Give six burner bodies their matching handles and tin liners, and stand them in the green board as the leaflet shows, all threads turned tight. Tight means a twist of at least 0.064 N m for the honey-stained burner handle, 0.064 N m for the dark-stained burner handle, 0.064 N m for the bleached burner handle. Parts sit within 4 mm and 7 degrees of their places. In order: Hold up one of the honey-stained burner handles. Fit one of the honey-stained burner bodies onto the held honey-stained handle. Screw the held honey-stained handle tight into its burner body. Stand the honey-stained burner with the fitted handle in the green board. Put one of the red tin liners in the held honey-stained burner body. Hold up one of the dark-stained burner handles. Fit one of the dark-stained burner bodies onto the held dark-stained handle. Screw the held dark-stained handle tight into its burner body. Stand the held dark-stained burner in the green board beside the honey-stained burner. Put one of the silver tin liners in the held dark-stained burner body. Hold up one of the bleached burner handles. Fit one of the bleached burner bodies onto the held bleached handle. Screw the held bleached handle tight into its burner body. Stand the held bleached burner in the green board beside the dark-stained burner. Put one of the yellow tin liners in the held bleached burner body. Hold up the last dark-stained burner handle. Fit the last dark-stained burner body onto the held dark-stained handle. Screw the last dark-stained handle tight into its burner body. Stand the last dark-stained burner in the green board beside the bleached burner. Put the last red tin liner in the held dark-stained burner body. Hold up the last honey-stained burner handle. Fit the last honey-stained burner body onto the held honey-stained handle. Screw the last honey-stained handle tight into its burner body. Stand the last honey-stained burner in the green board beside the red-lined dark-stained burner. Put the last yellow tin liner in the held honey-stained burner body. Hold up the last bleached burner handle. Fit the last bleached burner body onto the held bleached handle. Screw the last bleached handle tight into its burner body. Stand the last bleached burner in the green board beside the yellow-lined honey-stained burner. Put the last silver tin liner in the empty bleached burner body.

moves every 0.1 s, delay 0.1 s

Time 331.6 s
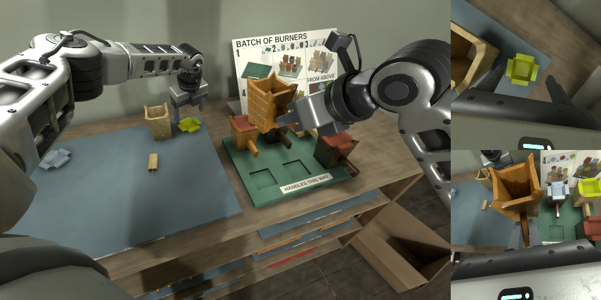C545 R533566335463571560587502550013e592570258 L472609399486597521579498561087e443537328 E526545

hold
L498510498500499501500
L495519496499499502500
L496523497
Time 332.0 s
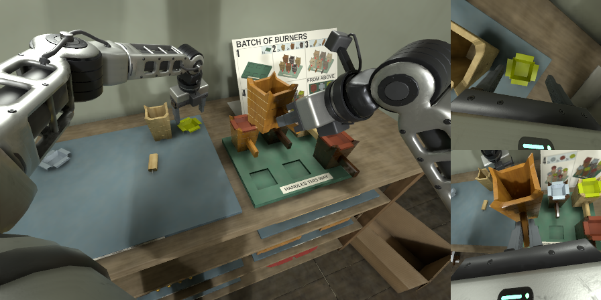C545 R533566335463571560587503550013e592570258 L472610399486597521579498562087e443537328 E526545

L498519499
L500514499
L501508500
L501504500
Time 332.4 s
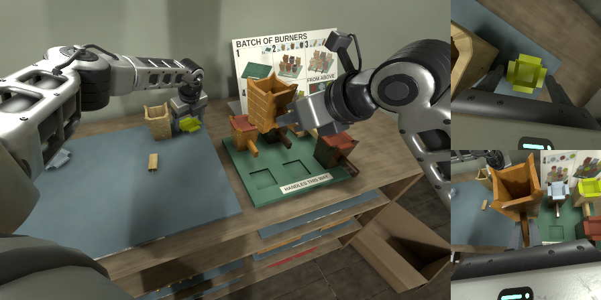C545 R533566335463571560587502550013e592570258 L471619398484597520578500562087e445542328 E526545

hold
hold
L500500500500500500486
hold
